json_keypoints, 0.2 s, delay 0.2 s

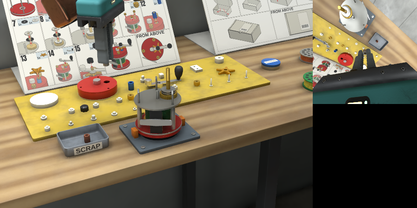R 664 361 168, 0 0 -100, -47 88 0, 11. Base. Camera -62 898 515, 66 -60 -45, -69 -73 -3
{"arm": {"points": [663.3, 360.9, 288.3, 670.9, 347.0, 168.3, 656.3, 374.3, 168.2]}, "base": [0.0, 0.0, 0.000]}

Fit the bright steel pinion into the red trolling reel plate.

{"arm": {"points": [586.3, 302.1, 261.3, 598.4, 296.8, 141.2, 572.4, 307.2, 141.4]}, "base": [0.1, 0.0, 0.000]}
